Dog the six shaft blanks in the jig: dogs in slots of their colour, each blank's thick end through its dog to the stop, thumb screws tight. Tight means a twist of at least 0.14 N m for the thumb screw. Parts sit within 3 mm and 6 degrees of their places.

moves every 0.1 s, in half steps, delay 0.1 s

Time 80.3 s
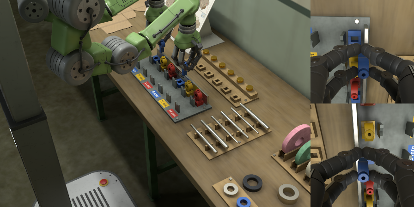C541 R514723560501600500411500453000t518493646i518507646m482515646r482487646e459675508 L488723610501600500589499547000t518505646i518492646m482488647r482516647e416682585

R490540501 L490540505501500503500
R501534498 L500536500
R501520498 L500520500
hold
hold
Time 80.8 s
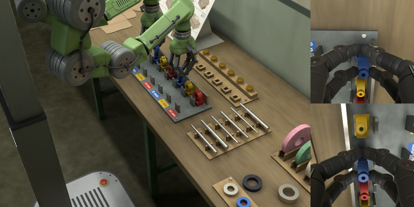C541 R513730561500600499411499454000t518493646i518507646m482515646r482487646e458679508 L485730612500600500589500546000t518505646i518492646m482488647r482516647e415685585

hold
hold
hold
hold
R499500497 L499498497
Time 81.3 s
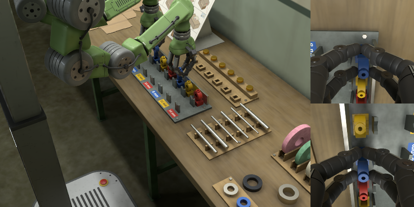C541 R512730561500600500411500453000t518493646i518507646m482515646r482487646e458679508 L485730612500600500589500546000t518505646i518492646m482488647r482516647e415685585

R499500497 L500498496
R499498497
hold
hold
hold
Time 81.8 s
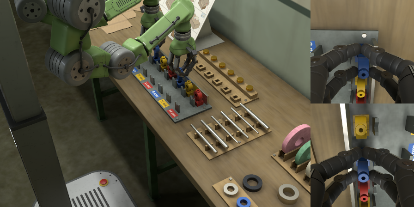C541 R513730561500600500411500454000t518493646i518507646m482515646r482487646e458679508 L485730611500600500589500546000t518505646i518492646m482488647r482516647e415685585

R497502501 L497502498
R496506500 L495506497500498500500
R496508500500498500500 L497508498
R498508499 L498508499
R498508499 L498508499
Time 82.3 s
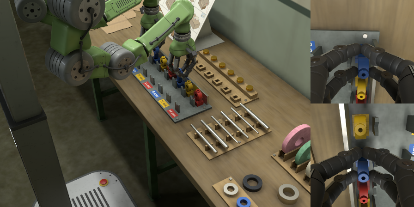C541 R512732561500600499412499453000t518493646i518507646m482515646r482487646e458680508 L485732611500600500588500547000t518505646i518492646m482488647r482516647e415686585

R498506499 L498506499
R498502499
hold
hold
hold
hold
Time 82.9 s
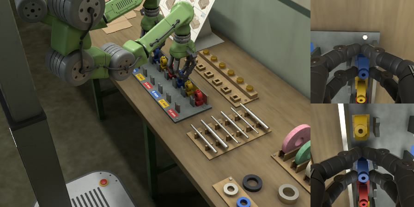C541 R512733561500600499412499453000t518493646i518507646m482515647r482487646e458680508 L485733611500600500588500547000t518505646i518492646m482488647r482516647e414687585

L497498498
R496496500
hold
R498498499
hold
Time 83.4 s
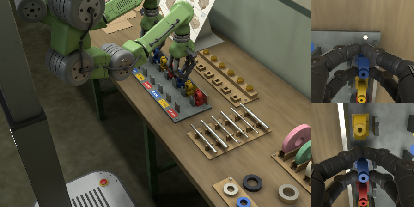C541 R512733561500600500412500453000t518493646i518507646m482515647r482487646e458680508 L485733611500600500588500547000t518505646i518492646m482488647r482516647e414687585

hold
hold
R498504499 L498504499
R498512499 L497510498
R498512499 L497512498
R498508499 L498508499
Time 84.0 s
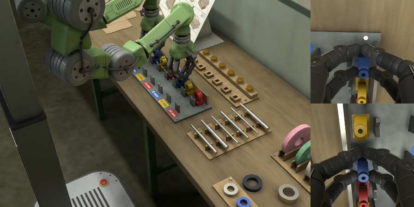C541 R512735561500600499412499453000t518493646i518507646m482515647r482487646e458681507 L485735611500600500588500547000t518505646i518492646m482488647r482516646e414687585

R498504499 L498502499
hold
hold
hold
Rt500500499i500499499m500496499r500504499 Lt500499500i500502499m500505498r500495499
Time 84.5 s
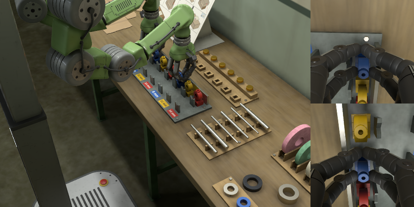C541 R512736561500600499412500453000t518493646i518507646m482515647r482487646e457681507 L485736611500600500588500547000t518505646i518492646m482488647r482516646e414688585

Rt500493500i500507500m500502499r500498499 Lt500506500i500496500m500500499r500499499
Rt500485501i500515501m500508500r500491500 Lt500514501i500490501m500494500r500502500
Rt500483501i500517501m500509500r500489500 Lt500515501i500488501m500493500r500503500
Ri500513501r500490501 Lm500493500r500504500
Lm500496500r500502500
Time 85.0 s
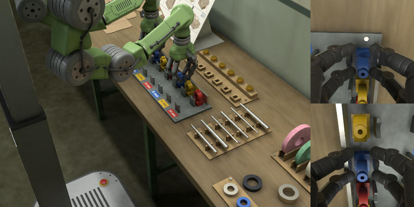C541 R512736561500600500412499453026t518480646i518522647m482523647r482479646e457681507 L485736611500600500588500547023t518520647i518481647m482482647r482519647e414688585

R503500499t500493501r500493501
Rt500493502 Lt500499500i500500499
R501500498t500495501r500493501 L501498498t500499500i500501500
R498498499t500497501r500494501 L499496497
R497486498t500501500r500494501 L498482499
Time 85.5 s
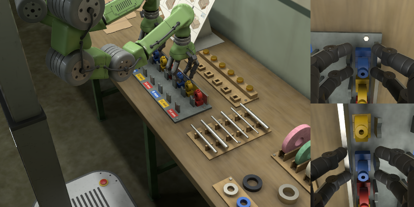C541 R513735561500600500412500453037t518472647i518525647m482525647r482474646e458681508 L485735611500600500588500547024t518520647i518480647m482480647r482520646e414688585

R497466498t500503500 L498464499
R506460487t500503499r500501500 L496456502500492500500
R520472468r500504500 L492462509500478500500
R533488443 L488474519500464500500
R542496420 L486488527500450500500
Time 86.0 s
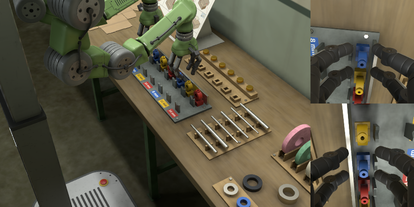C541 R516729555500600500412500453034t518475646i518525647m482525647r482474647e458678506 L484727613500600500580500559024t518520647i518480647m482480647r482520646e414684586

R545498408 L485496531500442500500
R541500403 L485498531500440500500
R535498402 L484500530500440500500
R528500402 L483498532500440500500
R520500399 L483498532502440501500
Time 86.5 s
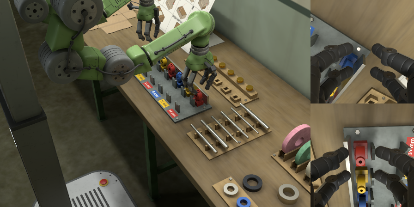C541 R527728530499600500412500453034t518475646i518525647m482525647r482475647e458678498 L480726622501600500538500593024t518520647i518480647m482480647r482520646e414686588

R514500398 L483498532502440501500
R509498398 L483500532500440500500
R503498396 L483500532500440500500
R494498395 L484500530500440500500
R487500393 L483498532500440500500
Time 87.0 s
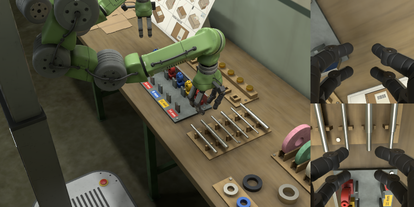C541 R529728503500600500412500453034t518475646i518525647m482525647r482475647e453677492 L476727630500600500483500599024t518520647i518480647m482480647r482520646e414688591

R484512405 L485498528500446500500
R482534423 L488500523500456500500
R487540449 L492502514500472500500
R493528477 L496506507
R499512494 L499506502
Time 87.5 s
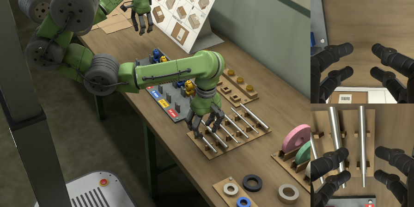C541 R526735485500600500412500453034t518475646i518525647m482525647r482475647e449679490 L473727635500600500452501588024t518520647i518480647m482480647r482520646e414690593

L498504499500500500500
R497500501
hold
hold
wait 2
R499502502
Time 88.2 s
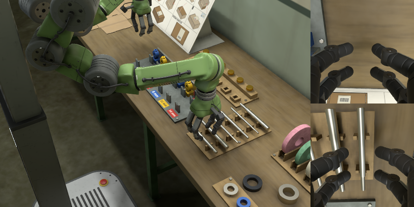C541 R526736485500600500412500453034t518475646i518525647m482525647r482475647e449679490 L473728635500600500452501588024t518520647i518480647m482480647r482520646e414690592

hold
hold
hold
R496510500t500504500i500494500m500495500r500506500
R494524501
R495528504t500504500i500494500m500495500r500506500
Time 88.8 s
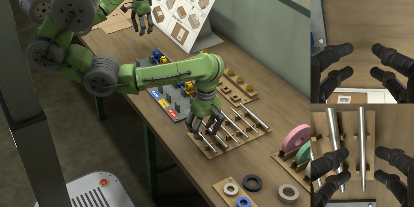C541 R526738486500600500412499453030t518477646i518523647m482523647r482477647e449681490 L473728635500600500452501588024t518520647i518480647m482480647r482520646e414690592

R496526502t500504500i500494500m500495500r500506500
R497518501t500504500i500494500m500495500r500506500
R498512499t500504500i500494500m500495500r500506500
Rt500504501i500494500m500495500r500506500
Rt500504501i500494500m500495500r500506500
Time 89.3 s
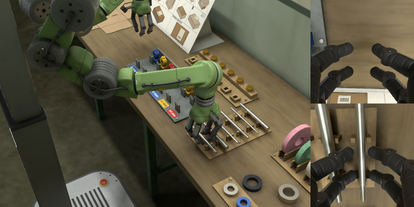C541 R526743486500600500412500453015t518483646i518514647m482516647r482486647e449682490 L474728635500600500452501588024t518520647i518480647m482480647r482520646e414690592

Rt500505500i500494500m500495500r500506500
Rt500506499i500499499m500495500r500501499
R497500501t500506500m500499500
Rt500503499i500492497m500495498r500508497
Rt500507497i500486495m500489495r500515495
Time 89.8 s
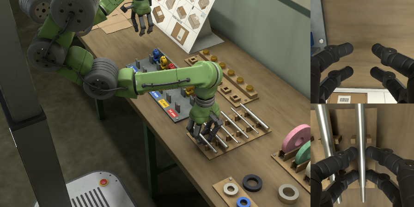C541 R526743486500600500412500453008t518488648i518512647m482512647r482488647e449682490 L474728635500600500452501588024t518520647i518480647m482480647r482520646e414690592

Rt500510494i500480492m500483492r500519492
R498498499
R498492499i500482492
R498482503500498500500m500485493
R502462527500490500500
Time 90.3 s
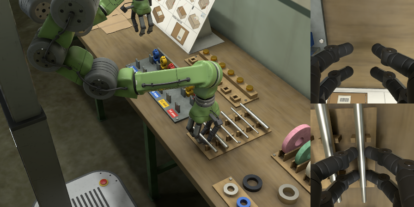C541 R525742487499600500412499453006t518488646i518510647m482511646r482489647e448682490 L474728635500600500452501588024t518520647i518480647m482480647r482520646e414690592

R507444556500480500500 L497498501
R509434588500468500500
R506436607500462500500
R499458615502458501500
R494484612502458501500
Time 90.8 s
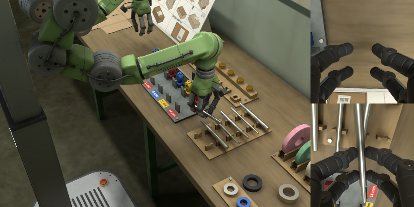C541 R527728509500600499429499430006t518488646i518510647m482511646r482489647e453676493 L473728635500600500452500588024t518520647i518480647m482480647r482520646e414690593

R486498609503458499500
R479500605503458499500
R473500601503456499500
R466500597502456501500
R459498592502458501500
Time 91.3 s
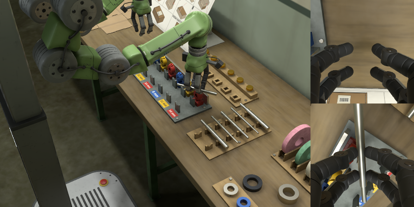C541 R522728537500600499461499408006t518488646i518510647m482511646r482489647e455676499 L473728635500600500452500588024t518520647i518480647m482480647r482520646e414690592

R451498590502458501500
R446498587503458499500
R439500582503458499500
R432500575502458501500
R426498574502458501500
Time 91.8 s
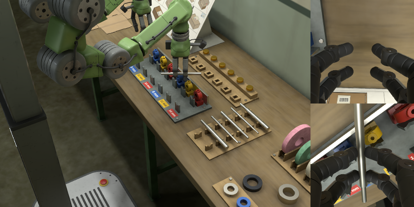C541 R507728560500600499499499400006t518488646i518510647m482511646r482489647e454675505 L473728635500600500452501588024t518520647i518480647m482480647r482520646e414690592

R418498571502458501500
R411498567502458501500e483494516
R404500563502458501500e480494513
R401498556502458501500e480496513
R413500545502466501500e483500513
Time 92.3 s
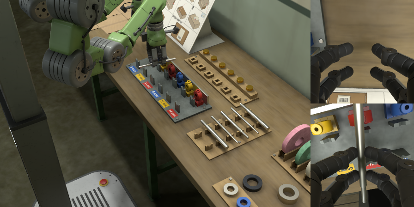C541 R483728578500600499537499407006t518488646i518510647m482511646r482489647e449674509 L473728635500600499452501588024t518520647i518480647m482480647r482520646e414690592

R433502532502474501500e488502509
R462522516502486501500e492510505
R486538503
R499536497
R501518498
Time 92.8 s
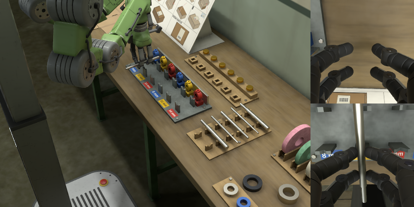C541 R474734582500600499548500412006t518488646i518510647m482511646r482489647e447677510 L473728635500600499452501588024t518520647i518480647m482480647r482520646e414690593

R499506497
hold
hold
hold
hold
Ri500484493m500484493r500517493
